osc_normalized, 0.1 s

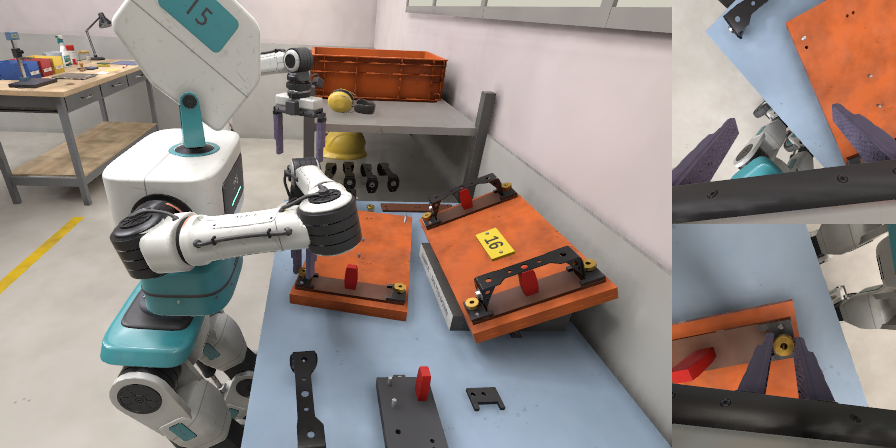R 297 6 919, 0 0 -100, -85 53 0, 27. L 270 330 1109, 0 0 -100, 87 -50 0, 128. Base. Camera 328 -824 1497, 5 88 -47, 100 -3 4

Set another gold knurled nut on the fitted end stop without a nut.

[0.000, 0.000, 0.000, 0.001, -0.006, -0.320, 1.00, 0.000, 0.000, 0.000, 0.000, 0.000, 0.000, -1.00, 0.000, 0.000, 0.000]
